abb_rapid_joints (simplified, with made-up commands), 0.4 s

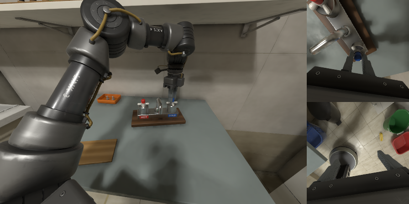R joints -14 141 31 118 -68 46 148, 400 -376 118, 0 0 -100, 0 -100 0, 110. L joints 138 10 -135 76 -71 54 -133, 581 202 123, 1 -1 -100, 99 -15 1, 24. Torso joints 465. Base. Head 31 29. Camera 129 47 367, 75 44 -49, 51 -86 0
T_ROB_R: MoveAbsJ [-13.8,141.0,30.9,118.2,-68.1,45.8,148.4], v10, fine, tool0;
T_ROB_R: g_MoveTo 110.0;
T_ROB_L: MoveAbsJ [138.1,9.9,-135.1,75.6,-70.8,53.5,-132.8], v10, fine, tool0;
T_ROB_L: g_MoveTo 24.0;
Set_torso [465.0];
Set_base [0.0,0.0,0.0];
Set_head [30.7,29.5];

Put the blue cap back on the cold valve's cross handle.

T_ROB_R: MoveAbsJ [-13.8,140.9,30.9,118.3,-68.0,45.7,148.5], v10, fine, tool0;
T_ROB_L: MoveAbsJ [138.2,9.8,-135.2,75.4,-70.9,53.7,-132.9], v10, fine, tool0;
T_ROB_L: g_MoveTo 39.9;
